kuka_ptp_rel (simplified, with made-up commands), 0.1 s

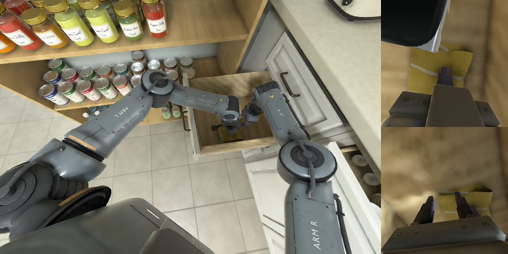R joints 83 -5 -121 30 -66 21 18, 639 -81 498, 3 1 -100, -91 -42 -3, 50. L joints 80 7 -109 71 -49 -6 94, 550 -50 469, 18 -26 -95, -86 -51 -2, 0. Torso joints 318. Base. Head 31 69. Camera 208 29 1185, 31 19 -93, 52 -85 0

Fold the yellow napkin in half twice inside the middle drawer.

R: PTP_REL {A1 -0.52, A2 -0.74, A3 -0.57, A4 -1.23, A5 -0.21, A6 0.06, A7 0.59}
R: GRIP(10.0)
L: PTP_REL {A1 0.01, A2 0.06, A3 -0.01, A4 0.07, A5 -0.01, A6 -0.02, A7 0.00}
L: GRIP(0.6)
